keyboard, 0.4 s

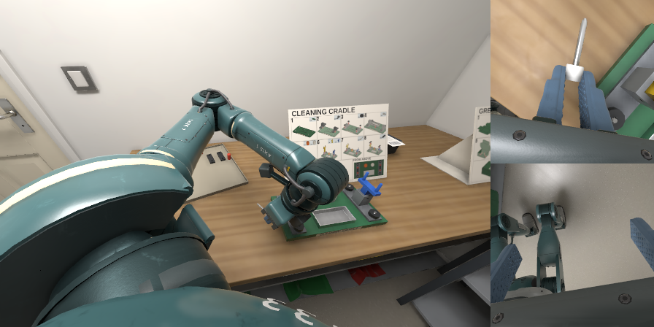R 435 146 -134, 0 100 0, 65 0 -76, 110. L 71 372 259, -25 92 31, 79 1 61, 15. Base. Head 49 37. Camera 468, 0 60 80, 100 0 0

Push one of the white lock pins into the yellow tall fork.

L> d74 f20 s21 i1 e22 j1 x15
